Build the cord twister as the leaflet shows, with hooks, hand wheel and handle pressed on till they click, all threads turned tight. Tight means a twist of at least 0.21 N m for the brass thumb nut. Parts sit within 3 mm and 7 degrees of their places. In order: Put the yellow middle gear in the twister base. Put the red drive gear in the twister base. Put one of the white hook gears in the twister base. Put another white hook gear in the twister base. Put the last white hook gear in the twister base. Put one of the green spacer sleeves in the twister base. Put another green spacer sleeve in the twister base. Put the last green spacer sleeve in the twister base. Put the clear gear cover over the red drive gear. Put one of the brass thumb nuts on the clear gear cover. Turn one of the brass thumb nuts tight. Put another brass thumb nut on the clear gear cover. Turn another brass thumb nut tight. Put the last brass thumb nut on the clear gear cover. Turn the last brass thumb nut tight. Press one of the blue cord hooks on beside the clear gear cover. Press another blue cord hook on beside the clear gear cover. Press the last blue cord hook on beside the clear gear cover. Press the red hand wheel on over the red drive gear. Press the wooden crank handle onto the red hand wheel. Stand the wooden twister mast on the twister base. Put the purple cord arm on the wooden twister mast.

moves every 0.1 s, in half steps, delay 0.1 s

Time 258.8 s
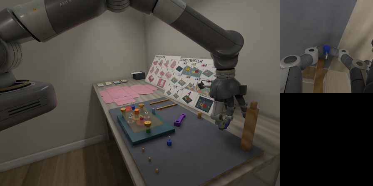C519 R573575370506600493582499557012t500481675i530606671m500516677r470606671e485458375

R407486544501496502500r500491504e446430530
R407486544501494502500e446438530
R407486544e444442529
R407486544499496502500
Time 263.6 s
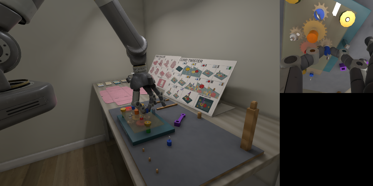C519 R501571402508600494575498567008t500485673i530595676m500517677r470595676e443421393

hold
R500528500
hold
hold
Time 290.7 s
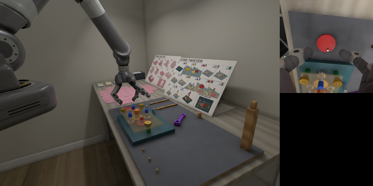C519 R476575442500600500590500543058t500458667i530622659m500539668r470625657e429426408

R500510500
hold
hold
R502508499
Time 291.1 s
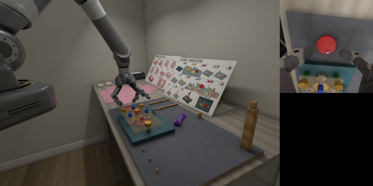C519 R476577442500600500590500543058t500458667i530622659m500539668r470625657e430427409

R502518499
R500522500
R500522500
R500524500
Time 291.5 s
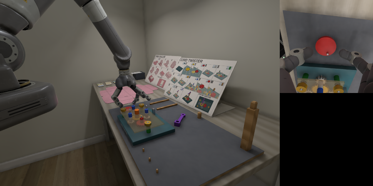C519 R476580442500600500590500543058t500458667i530622659m500539668r470625657e431429410

R500524500
R499524498
R500520500t500501497i500502498m500499498
R500512500t500503499i500501499m500496499r500498502
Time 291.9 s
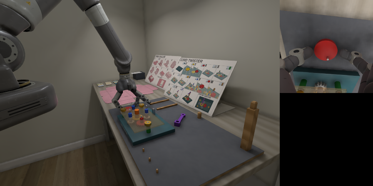C519 R476586442500600500590500543058t500458667i530622659m500539668r470625657e434432412

Rt500502497i500502498m500498496r500500501
R500504500t500501500m500499500
Rt500502500i500500499m500498500r500495504
R502504499i500498502m500497500r500494505
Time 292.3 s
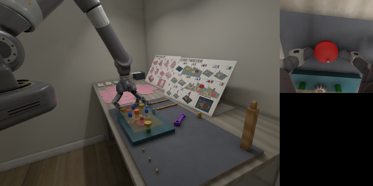C519 R476587442500600500590500543054t500460664i530621660m500537665r470625657e435433413

Rt500502500i500497502r500495504
Ri500498501r500499501
Rt500503499i500499501m500498499
Rr500501499
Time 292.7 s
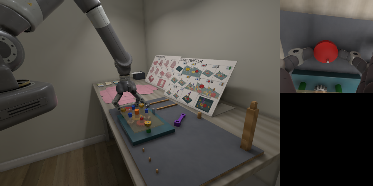C519 R476588442499600500590501543053t500459664i530614666m500536666r470615666e435433413

hold
Rm500498499
R500496500r500498501
R500490500r500497502
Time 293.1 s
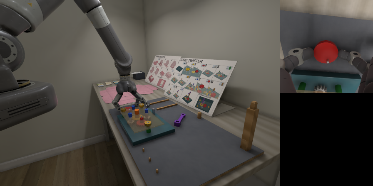C519 R476588442499600500590501543052t500460663i530615665m500536665r470615665e435434413

R500478500r500496503
R500466500i500499500r500496503
R501448498
R504430491t500502499r500499500
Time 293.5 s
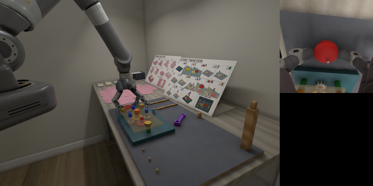C519 R476583442500600500590500543052t500461663i530615665m500536665r470611668e433430411

R511418472i500495503
R517416451500500500500i500494504r500499500
R526428432
R532442418
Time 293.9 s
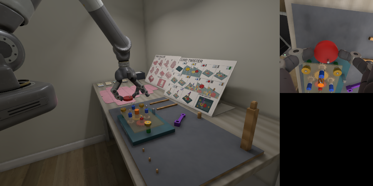C519 R478566436500600501590499543052t500461663i530611668m500536665r470610668e428419400

R534458409
R537472404
R538484401e512486461
R538494401
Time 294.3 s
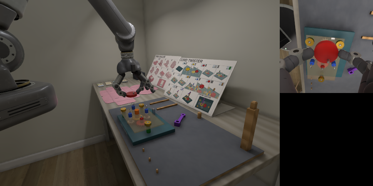C519 R486556416500600501590499543052t500461663i530609669m500536665r470609669e428412387

R535512406
R532530416
R524548439
R514558463
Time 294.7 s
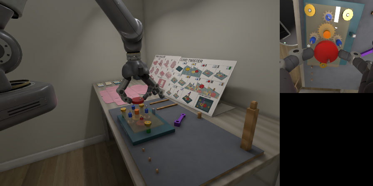C519 R494558396500600501590500543052t500461663i530608669m500536665r470609669e434412381

R507550481
R502534493
R499516498
R498506501
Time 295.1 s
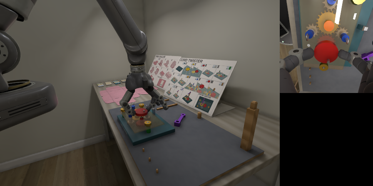C519 R496569390500600500590500543052t500461663i530608669m500536665r470609669e443417383

hold
hold
R501504502499500498500
R501510502499500496500
